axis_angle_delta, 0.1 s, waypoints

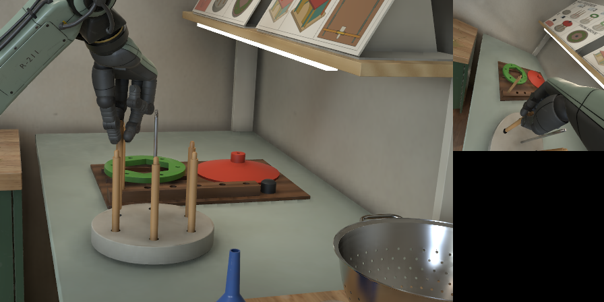R 605 60 178, 0 0 -100, 67 75 0, 0, tips 20 47 149, 31 64 150, 8 68 150, -13 50 69. Base. Camera 396 -1017 436, 33 91 -25, 94 -33 5

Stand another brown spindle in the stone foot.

position: -0.1 0.0 -1.0; gripper: 0.0; thumb: 0.0 0.6 -0.2; index: -0.1 -0.3 -0.1; middle: 0.0 -0.5 -0.2; ring: 0.0 0.0 0.0
base: 0.0 0.0 0.0
